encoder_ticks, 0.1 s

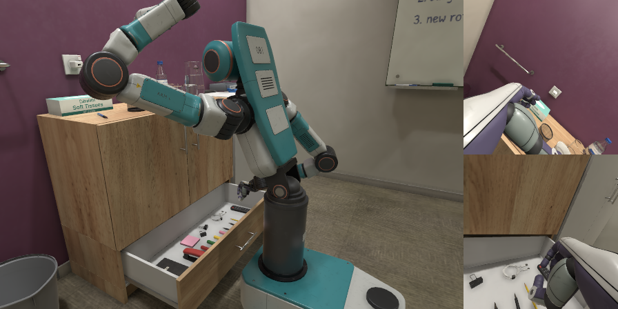R joints -21 22 -7 117 130 41 -70, 371 -294 301, 43 9 -90, 63 -74 23, 3, tips 18 31 103, 19 62 104, 6 36 85, -9 31 77, -18 32 69. L joints 149 57 -45 128 83 -102 142, 452 157 1117, 65 -71 -28, -73 -68 4, 93, tips 15 10 122, 21 -103 119, 4 -105 123, -13 -106 119, -28 -101 98. Torso joints 45. Camera -311 903 993, 49 -81 -31, -86 -51 -1
1814,2294,1970,3375,3532,2509,1248,3,18,31,103,19,62,104,6,36,85,-9,31,77,-18,32,69,3745,2696,1533,3509,2987,893,3664,93,15,10,122,21,-103,119,4,-105,123,-13,-106,119,-28,-101,98,45

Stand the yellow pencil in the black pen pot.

1889,2273,1957,3328,3612,2603,1199,6,17,30,104,17,65,105,6,36,87,-9,31,78,-17,32,70,3745,2696,1533,3508,2987,893,3664,93,15,10,122,21,-103,119,4,-105,123,-13,-106,119,-28,-101,98,45
